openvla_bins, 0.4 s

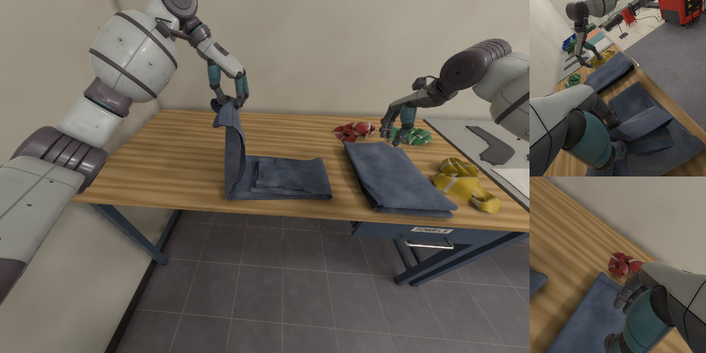R 444 -140 620, -1 80 60, 3 -60 80, 45, tips 21 25 153, 29 91 155, 6 91 154. L -115 -230 567, -8 70 71, -99 -12 0, 4, tips 23 -51 151, 30 -77 154, 6 -75 154. Base. Head 5 45. Camera 1325, 0 -71 -71

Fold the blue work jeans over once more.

144 130 126 123 139 141 97 128 128 128 128 128 128 128 128 128 166 129 124 131 115 140 0 128 128 128 128 128 128 128 128 128 128 128 128 128 128
